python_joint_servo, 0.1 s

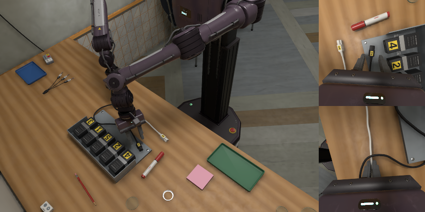R joints 94 46 -125 99 -41 8 -120, 480 -164 30, 5 34 -94, 99 -15 0, 5. L joints 90 -5 -128 44 -71 14 35, 617 96 57, 9 25 -97, 95 -31 1, 40. Torso joints 749. Base. Camera 924 654 957, -42 -51 -75, -70 71 -9
right.servo_j([1.635, 0.811, -2.175, 1.723, -0.709, 0.138, -2.091])
right.gripper.move(0.005)
left.servo_j([1.579, -0.093, -2.237, 0.768, -1.234, 0.248, 0.611])
left.gripper.move(0.040)
torso.move(0.749)
base.move(0.000, 0.000, 0.000)

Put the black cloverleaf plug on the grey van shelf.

right.gripper.move(0.000)
left.servo_j([1.541, -0.117, -2.257, 0.715, -1.220, 0.259, 0.587])
